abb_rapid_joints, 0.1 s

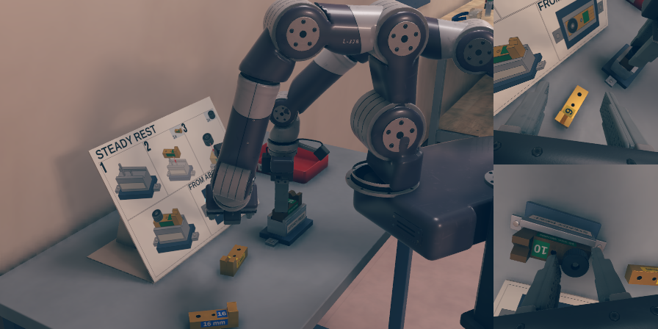R joints -52 57 13 67 0 43 -6, 370 213 90, 0 0 -100, -85 53 0, 40. L joints 73 2 71 92 70 51 19, 290 382 145, 68 -30 -67, -41 -91 0, 65. Torso joints 803. Base. Camera -743 885 756, 81 -42 -40, -46 -89 0
T_ROB_R: MoveAbsJ [-52.3,56.7,12.6,67.3,0.0,43.2,-5.5], vmax, fine, tool0;
T_ROB_R: g_MoveTo 39.9;
T_ROB_L: MoveAbsJ [73.3,2.1,70.7,92.4,70.4,51.5,19.0], vmax, fine, tool0;
T_ROB_L: g_MoveTo 65.0;
Set_torso [803.2];
Set_base [0.0,0.0,0.0];

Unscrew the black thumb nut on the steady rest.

T_ROB_R: MoveAbsJ [-52.3,56.8,12.7,66.9,-0.1,43.5,23.5], vmax, fine, tool0;
